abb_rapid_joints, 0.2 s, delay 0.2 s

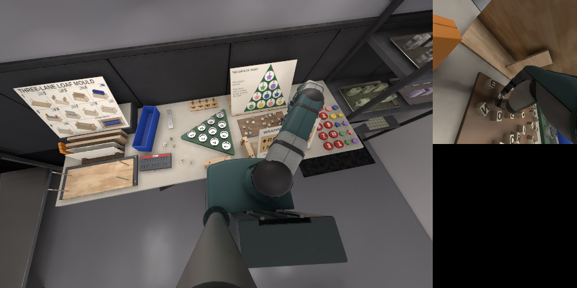R joints 35 85 46 89 154, 477 -295 33, 7 27 -96, -97 26 0, 2, tips 15 34 124, 16 57 126, 6 44 71. Torso joints 827. Base. Head -3 68. Camera -3 170 893, 37 -2 -93, -5 -100 0
MoveAbsJ [35.5,85.0,46.3,88.8,153.9], vmax, fine, tool0;
g_MoveTo 2.0;
Set_thumb [15.1,33.6,124.2];
Set_index [16.0,57.5,125.7];
Set_middle [6.2,43.7,71.4];
Set_torso [826.6];
Set_base [0.0,0.0,0.0];
Set_head [-2.6,68.0];

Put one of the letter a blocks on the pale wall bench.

MoveAbsJ [34.3,75.2,59.1,84.1,150.4], vmax, fine, tool0;
g_MoveTo 0.0;
Set_thumb [16.1,44.8,120.8];
Set_index [17.8,46.4,121.8];
Set_middle [6.2,43.7,67.0];
